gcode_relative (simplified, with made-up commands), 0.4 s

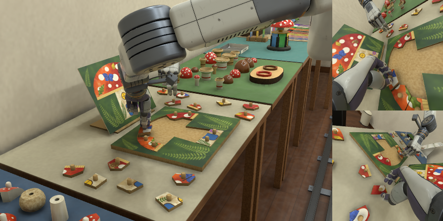R 607 -239 59, 0 0 -100, -28 96 0, 32, tips 15 23 124, 23 70 126, 6 71 125, -10 40 66, -22 39 60. L 571 54 47, 0 0 -100, -44 90 0, 4, tips 15 -36 125, 24 -56 126, 6 -54 126, -10 -41 61, -21 -40 55. Base. Camera 82 882 483, 41 -83 -38, -90 -44 -2

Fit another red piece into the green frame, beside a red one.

T1 G91 G1 X-0.1 Y-0.4 Z-26.4 A0.0 B0.0 C0.0 S15.8
T1 M100 (thumb) 0.1 5.4 0.0
T1 M100 (index) 0.0 -7.9 0.1
T1 M100 (middle) 0.0 -6.6 0.1
T2 G91 G1 X0.4 Y0.0 Z-9.9 A0.9 B-0.1 C0.0 S0.0
